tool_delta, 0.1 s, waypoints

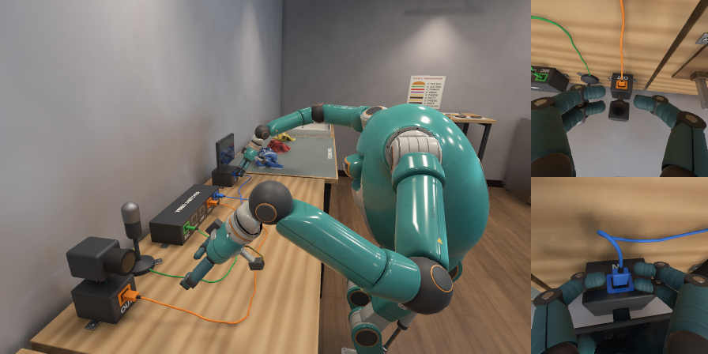R -124 471 1332, -47 88 -5, -11 -12 -99, 34, tips 0 -26 129, 12 25 131, -12 25 131. L -142 371 481, -64 73 22, -25 7 -97, 35, tips 0 26 129, 12 -25 130, -12 -26 131. Base. Camera 518, 0 34 94, 100 0 0

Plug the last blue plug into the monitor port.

R510505472500500500501t500500500i500500500m500500500 L500500500499501501501t500500500i500500500m500500500 B499500500
